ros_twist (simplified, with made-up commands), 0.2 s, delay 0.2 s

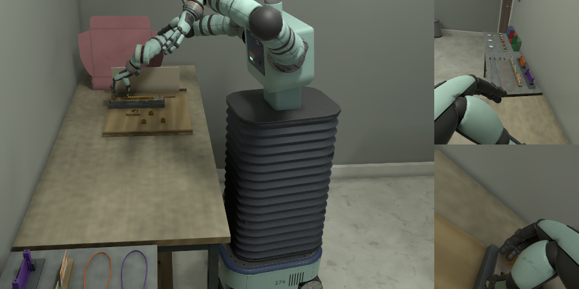R 577 -326 81, 0 0 -100, 91 -41 0, 32, tips 13 17 105, 18 62 105, 3 62 105. L 484 234 458, 76 -17 -63, -2 -97 24, 81, tips 13 10 103, 18 -89 104, 3 -89 105. Base. Camera 718 1663 860, -24 -85 -46, -96 26 2

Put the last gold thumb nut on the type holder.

right_twist: {linear: {x: -0.059, y: 0.080, z: -0.043}, angular: {x: 0.01, y: 0.01, z: 0.16}}
right_gripper: {position: 0.034}
right_thumb: {thumb_x: 0.000, thumb_y: 0.000, thumb_z: 0.000}
right_index: {index_x: 0.000, index_y: 0.000, index_z: 0.000}
right_middle: {middle_x: 0.000, middle_y: 0.000, middle_z: 0.000}
left_twist: {linear: {x: 0.000, y: 0.002, z: -0.001}, angular: {x: 0.00, y: 0.00, z: 0.00}}
left_gripper: {position: 0.081}
left_thumb: {thumb_x: 0.000, thumb_y: 0.000, thumb_z: 0.000}
left_index: {index_x: 0.000, index_y: 0.000, index_z: 0.000}
left_middle: {middle_x: 0.000, middle_y: 0.000, middle_z: 0.000}
cmd_vel: {linear: {x: 0.000, y: 0.000}, angular: {z: 0.00}}
